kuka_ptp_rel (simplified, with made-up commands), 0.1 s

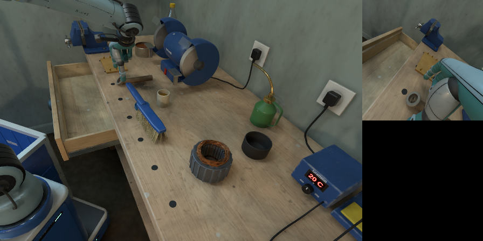R joints -64 -8 21 100 41 60 -90, 364 503 943, 0 0 -100, -71 71 0, 68, tips 18 -2 148, 18 117 149, 7 52 89, -12 48 79, -25 46 71. Camera 815 -197 1378, -18 75 -64, 95 30 9

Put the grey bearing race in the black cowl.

PTP_REL {A1 -0.17, A2 -0.01, A3 0.34, A4 0.32, A5 0.26, A6 -0.58, A7 -0.37}
GRIP(55.3)
SET_thumb({thumb_x 0.1, thumb_y 2.9, thumb_z 0.2})
SET_index({index_x 0.0, index_y -3.5, index_z 0.3})
